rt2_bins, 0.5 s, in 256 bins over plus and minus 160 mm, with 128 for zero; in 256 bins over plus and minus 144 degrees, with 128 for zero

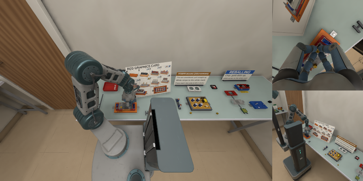R -3 -318 62, 0 0 -100, 13 99 0, 12, tips 0 -15 156, 16 0 157, 0 16 157, -16 0 156. Base. Head -90 52. Camera -60 88 747, 0 -62 -79, -100 0 0

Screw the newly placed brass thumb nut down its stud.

0 128 128 128 128 128 184 228 128 126 128 130 128 129 128 130 128 126 128 129 128 128 128 128 128
